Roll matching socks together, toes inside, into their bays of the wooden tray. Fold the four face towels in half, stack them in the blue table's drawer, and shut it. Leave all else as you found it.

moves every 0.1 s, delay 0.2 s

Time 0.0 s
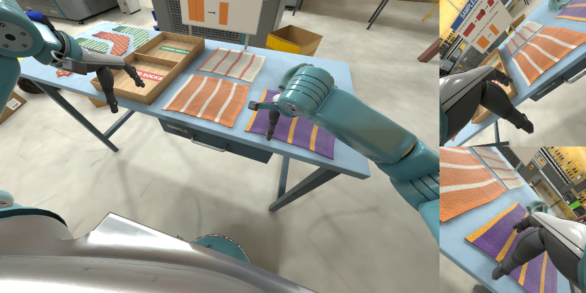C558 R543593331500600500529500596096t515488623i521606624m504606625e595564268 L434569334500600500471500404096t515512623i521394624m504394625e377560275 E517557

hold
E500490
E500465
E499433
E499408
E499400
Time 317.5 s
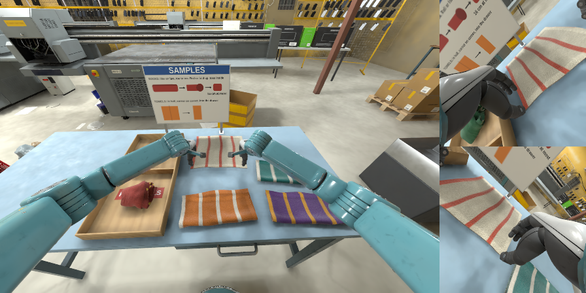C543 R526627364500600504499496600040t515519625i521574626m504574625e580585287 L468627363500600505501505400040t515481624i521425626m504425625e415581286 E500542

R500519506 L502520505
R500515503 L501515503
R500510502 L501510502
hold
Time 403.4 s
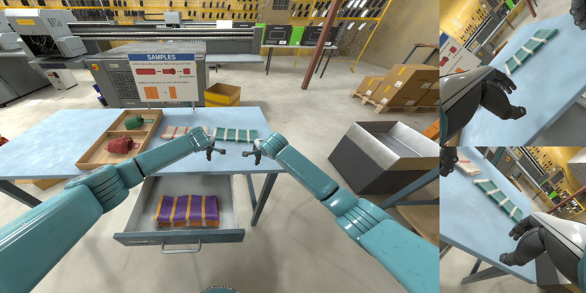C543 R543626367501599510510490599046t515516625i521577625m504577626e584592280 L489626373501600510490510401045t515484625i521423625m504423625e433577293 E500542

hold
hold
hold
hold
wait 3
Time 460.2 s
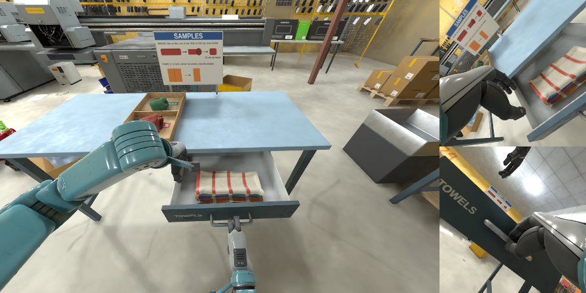C543 R511639297498558581498419558001t516541623i522556625m504557624e582616221 L470592318500600500503500400045t515484624i521423625m504423625e408578281 E500542

hold
Rt504530484i498478490m501490495
R499497502
R499497508
R499497516
R499495524
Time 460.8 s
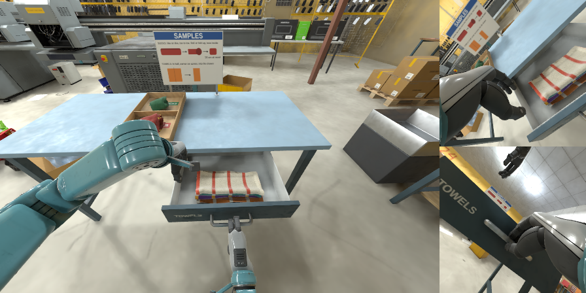C543 R511640297498558581498419558000t515541623i521554624m505556624e581616222 L470592318500600500503500400045t515484624i521423625m504423625e408578282 E500542

R500494530t505530485m500497499
R500494534i499485492
R500500498500500500500
L500500500
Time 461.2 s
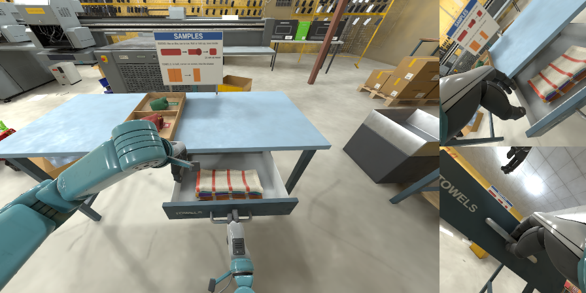C543 R511641305497558581497419558000t514542622i520549623m505550621e580617226 L470592318500600500503500400045t515484624i521423625m504423625e408578282 E500542

Rt505529485i498482491m500496499
Rm500495498
hold
Rm500494497
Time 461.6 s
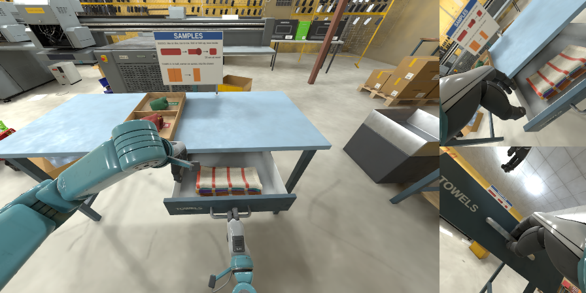C543 R511641305498558581498419558000t514545622i522552624m505551622e579617225 L470592318500600500503500400045t515484624i521423625m504423625e408578282 E500542

Ri498479489
hold
hold
R499498501
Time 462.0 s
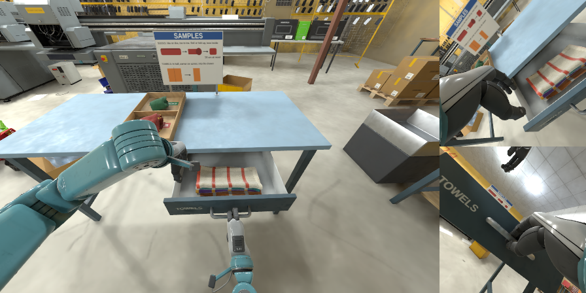C543 R511641305498558581498419558000t514546622i521552624m505551622e579617225 L470592318500600500503500400045t515484624i521423625m504423625e408578281 E500542

R499498507
R500498515i499480490
R500497524t506528484
R500496528
R499495530
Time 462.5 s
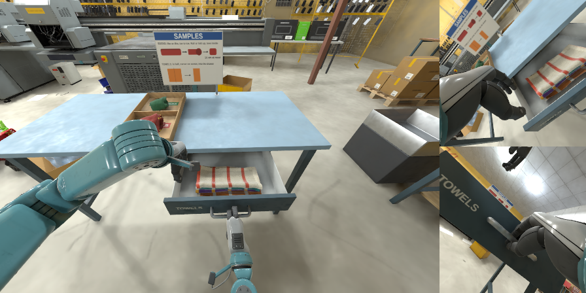C543 R510642308497559581497419559000t513545622i520550624m504550622e579617227 L470592318500600500503500400045t515484624i521423625m504423625e408578282 E500542

R499495531
R500495530
R500495530e496498521
R500495530
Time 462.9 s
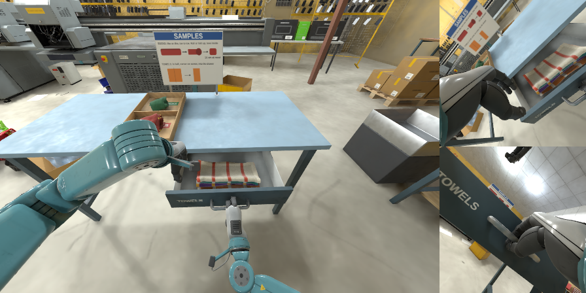C543 R510642318497558581497419558000t513544622i521549624m505549622e576617233 L470592318500600500503500400045t515484624i521423625m504423625e408578282 E500542

R500495531
R500495530
R500494530
R500494530
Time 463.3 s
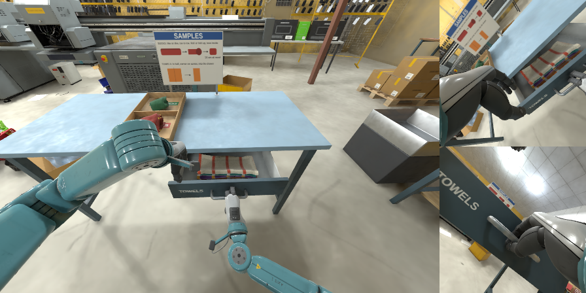C543 R509642328497558581497419558000t513544622i521549624m505549622e574616240 L470592318500600500503500400045t515484624i521423625m504423625e408578282 E500542

R500494531
R500494531
R500494530
R500494530
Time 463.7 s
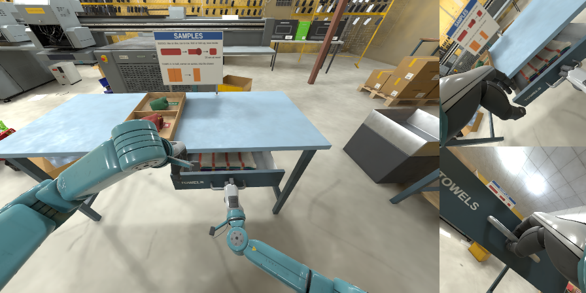C543 R509642339497558581497419558000t513544622i521549624m505549622e570615247 L470592318500600500503500400045t515484624i521423625m504423625e408578282 E500542

R500494530
R500494531
R500494529
R500494527
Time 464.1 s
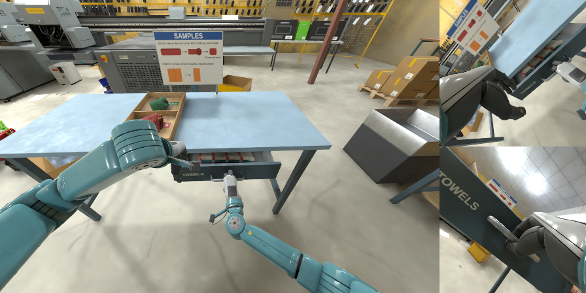C543 R508642350497558581497419558000t513544622i521549624m505549622e566613253 L470592318500600500503500400045t515484624i521423625m504423625e408578282 E500542

R500494522
R501494517
hold
R501494507
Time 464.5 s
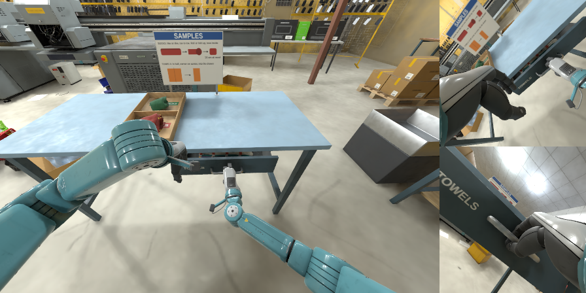C543 R508642359497558581497419558000t513544622i521549624m505549622e562610260 L470592318500600500503500400045t515484624i521423625m504423625e408578282 E500542

hold
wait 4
R501493507
R501492510
R501491511
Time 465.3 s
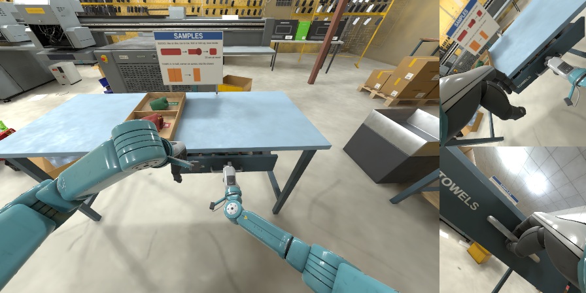C543 R508642360497558581497419558000t513544622i521549624m505549622e562610260 L470592318500600500503500400045t515484624i521423625m504423625e408578282 E500542

R501490511
R501491511
R501491511
R501491511
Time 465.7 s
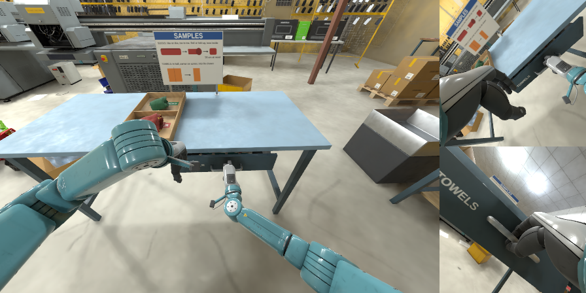C543 R508641362497558581497419558000t513543622i520549623m505548621e561609261 L470592318500600500503500400045t515484624i521423625m504423625e408578282 E500542

R501491511
R501491511
R501491511
R501491512
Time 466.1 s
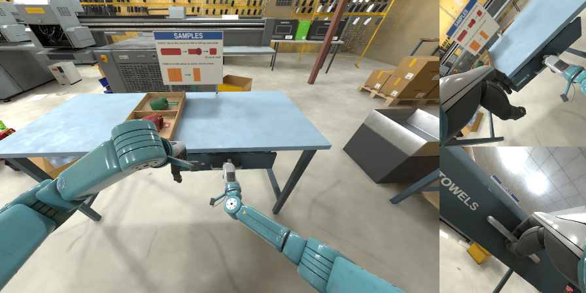C543 R508641364497558581497419558000t513543622i521549623m505548621e560608263 L470592318500600500503500400045t515484624i521423625m504423625e408578282 E500542

R501491512
R501491511
R501491510
R501491511
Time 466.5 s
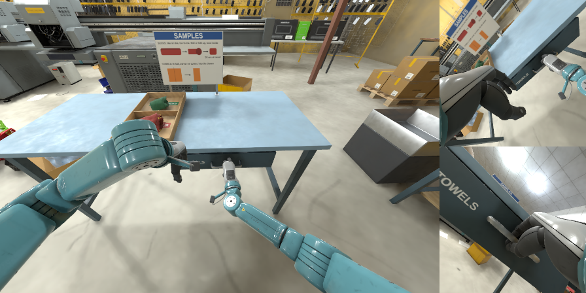C543 R508641367497558581497419558000t513543622i520549623m505548621e558607265 L470592318500600500503500400045t515484624i521423625m504423625e408578282 E500542

R501491512
R501491511
R501491511
R501491511
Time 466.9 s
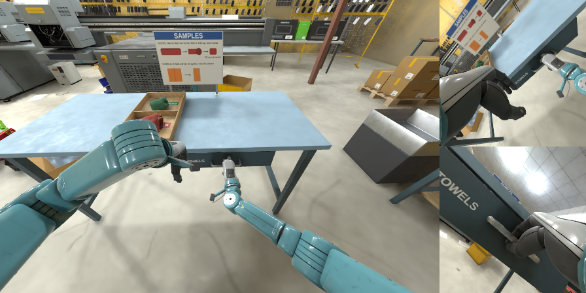C543 R508641369497558581497419558000t513543622i520549623m505548621e557606267 L470592318500600500503500400045t515484624i521423625m504423625e408578282 E500542

R501491511
R501491511
R501491511
R501491511
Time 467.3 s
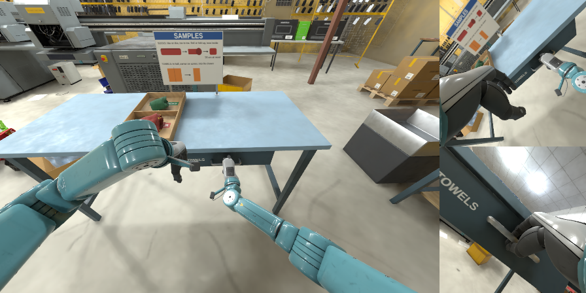C543 R508641371497558581497419558000t513543622i520548623m505548621e555605268 L470592318500600500503500400045t515484624i521423625m504423625e408578282 E500542

R501491511
R501491512
R501491513t506531484
R500501500500500500500
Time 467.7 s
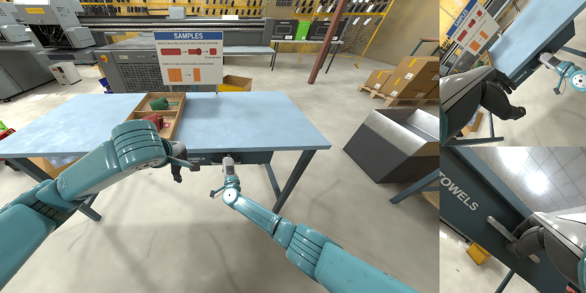C543 R507641373497558581497419558000t513542623i520548623m505547621e553603270 L470592318500600500503500400045t515484624i521423625m504423625e408578282 E500542

hold
hold
hold
hold
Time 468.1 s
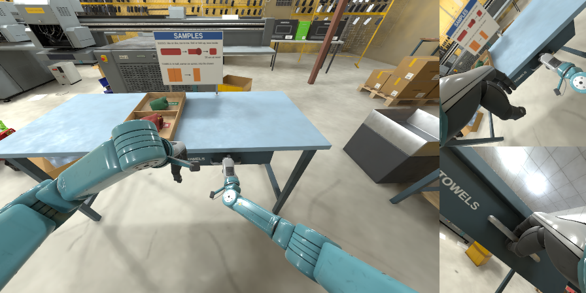C543 R507642372497557582497418557000t513545622i521549624m504549622e553604270 L470592318500600500503500400045t515484624i521423625m504423625e408578282 E500542

hold
R500497501t506528485m500496498
R500496500t505515493i499494496m500503501
Rt503491501i500512501m500511502
R500495499t502475502i500519501m500523503
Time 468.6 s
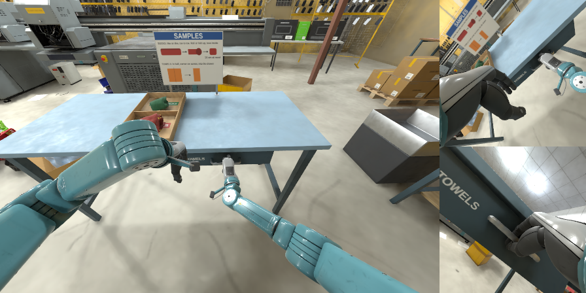C543 R507642372497558582497418558000t513545622i521549624m504550622e553604270 L470592318500600500503500400045t515484624i521423625m504423625e408578282 E500542

R500495498t502473502m500524503
R501498499i501518502m500524504
R501498501t500493500i501515501m500522503
R501497501i501514501m500521503
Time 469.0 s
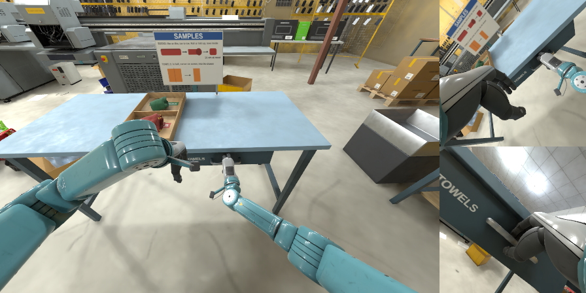C543 R507641371497558582497418558019t515527624i520563624m504560622e555605269 L470592318500600500503500400045t515484624i521423625m504423625e408578282 E500542

R501496502i501513501m500520503
R501494503t500501500i501512501m500518503
R500493503m499517502
R500493502i500510501m499516502
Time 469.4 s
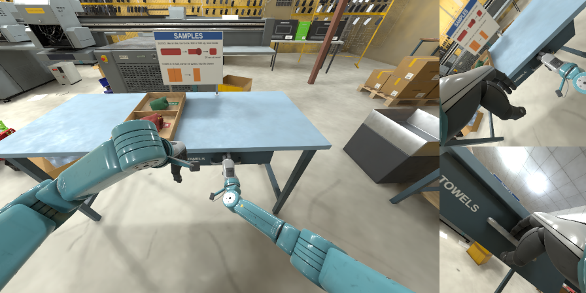C543 R507641370497558581497419558036t515519624i521571624m505570624e556606267 L470592318500600500503500400045t515484624i521423625m504423625e408578282 E500542

R500492502
Ri500507501m499514501
R501494503i500505501
Ri500503501m500510500
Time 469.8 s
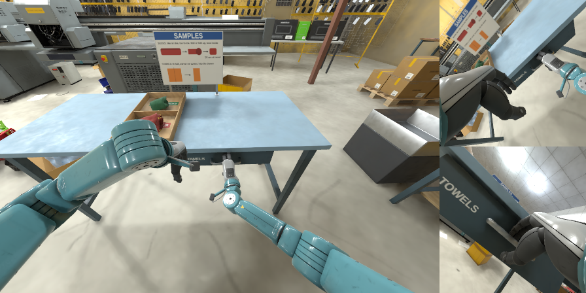C543 R507640369497558581497418558041t515520624i521577625m504576626e557606266 L470592318500600500503500400045t515484624i521423625m504423625e408578282 E500542

Ri500502501
Rm500508500
R500495504t500496500i500505500m500512499
R501491498
R501485490m500512499
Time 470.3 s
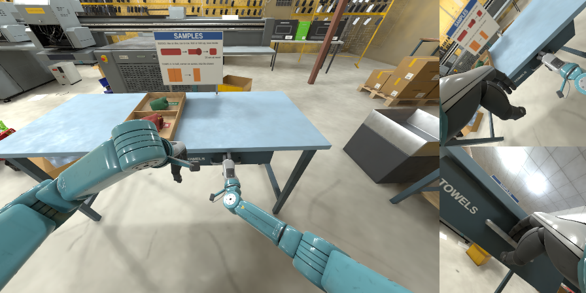C543 R507640368497557582497418557042t515520624i521577626m504577626e557607266 L470592318500600500503500400045t515484624i521423625m504423625e408578282 E500542

R502480482499500500500i499500500
R504478476498500500500i500496499
R511478475496500500500i500496500m500505500
R518481476494500500500i500497500m500493500
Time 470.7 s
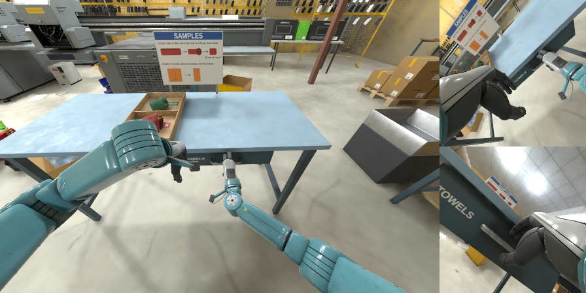C543 R508635364497558582498418558050t515516624i521582626m504582625e562609262 L470592318500600500503500400045t515484624i521423625m504423625e408578282 E500542

R523481479493500500500m500490500e531502485
R525481481492500500500m500491500e532498490
R525481482492500500500
R524481481492500500500
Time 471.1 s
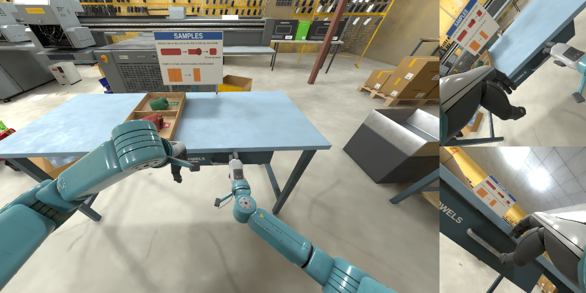C543 R515626354497564577498423564049t515516624i521578626m504582625e573612254 L470592318500600500503500400045t515484624i521423625m504423625e408578282 E500542

R524482481491500499500
R525482483491501499500
R526482484490501500500
R526482484489501500500e528486502
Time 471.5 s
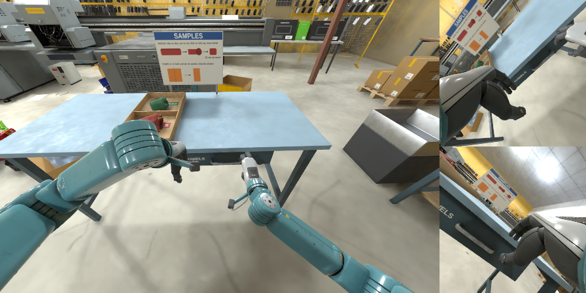C543 R527617344498574567497433574047t515516624i521578626m504578625e589609250 L470592318500600500503500400045t515484624i521423625m504423625e408578282 E500542

R525483485490500500500
R523485488491500499500
R518489491492501499500
R513493494494501500500
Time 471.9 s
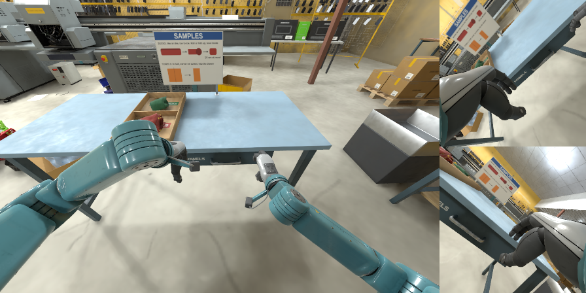C543 R537611338498582556498443582047t515516624i521578626m504578625e598604250 L470592318500600500503500400045t515484624i521423625m504423625e408578282 E500542

hold
R502499500
hold
hold
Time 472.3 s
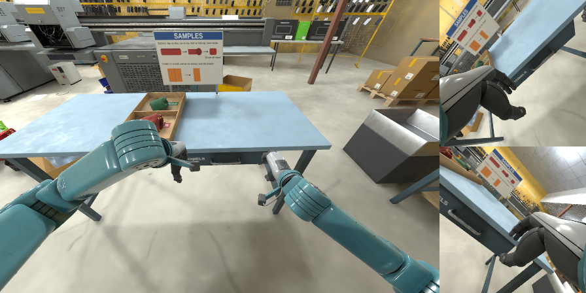C543 R543608335499587549498451587047t515516624i521578626m504578625e602601251 L470592318500600500503500400045t515484624i521423625m504423625e408578282 E500542

hold
hold
hold
hold
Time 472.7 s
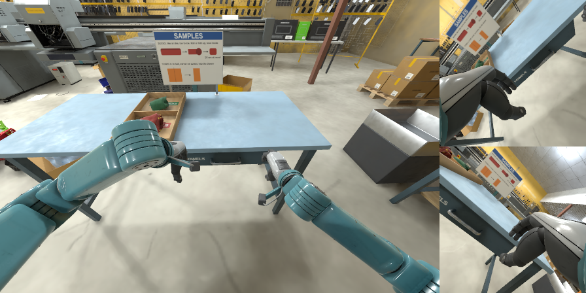C543 R543608335499587549498451587047t515516624i521578626m504578625e602601251 L470592318500600500503500400045t515484624i521423625m504423625e408578282 E500542

hold
hold
hold
hold
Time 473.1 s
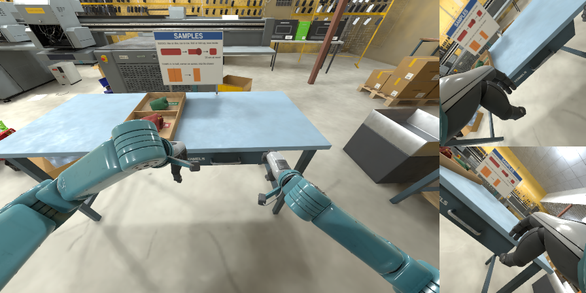C543 R543608335499587549498451587047t515516624i521578626m504578625e602601251 L470592318500600500503500400045t515484624i521423625m504423625e408578282 E500542

done
